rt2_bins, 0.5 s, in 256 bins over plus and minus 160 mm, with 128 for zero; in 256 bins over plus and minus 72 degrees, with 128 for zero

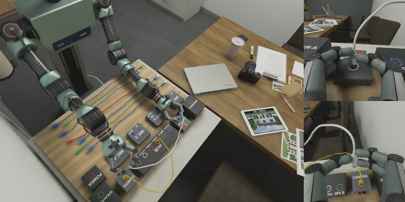R 866 -219 238, 90 0 -43, -1 -100 0, 6, tips 0 -12 129, 12 9 129, -12 12 130. L 809 182 64, 99 9 -11, 9 -100 0, 6, tips 0 11 130, 12 -10 130, -12 -13 130. Base. Camera 1006 -330 1006, -34 42 -84, 69 72 8

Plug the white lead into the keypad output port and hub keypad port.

0 128 128 128 128 128 128 255 128 128 128 128 128 128 128 128 128 128 128 124 128 128 128 255 128 124 125 128 131 126 128 131 126 128 128 128
